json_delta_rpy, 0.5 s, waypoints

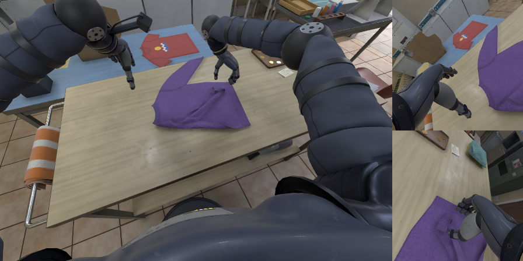R 635 -289 944, -4 17 -98, -26 -95 -16, 52, tips 15 13 125, 21 80 125, 4 81 125, -12 81 122, -28 82 109. L 568 80 1089, 0 0 -100, -100 0 0, 96, tips 15 12 123, 21 -106 124, 4 -106 125, -13 -107 122, -28 -104 102. Base. Head -15 58. Camera 117 -18 1396, 51 -14 -85, -26 -97 0

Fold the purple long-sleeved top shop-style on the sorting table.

{"right": {"position": {"x": -14.1, "y": -0.9, "z": 8.5}, "rotation": {"roll": -8.7, "pitch": -2.6, "yaw": 33.6}, "thumb": {"thumb_x": 0.0, "thumb_y": 0.1, "thumb_z": 0.0}, "index": {"index_x": 0.3, "index_y": -0.2, "index_z": 0.3}, "middle": {"middle_x": -0.1, "middle_y": 0.1, "middle_z": -0.2}, "ring": {"ring_x": 0.1, "ring_y": -0.8, "ring_z": -0.2}, "little": {"little_x": -0.1, "little_y": -0.8, "little_z": 0.6}}, "left": {"position": {"x": 0.0, "y": 0.0, "z": -0.1}, "rotation": {"roll": 0.0, "pitch": -0.1, "yaw": 0.0}}}
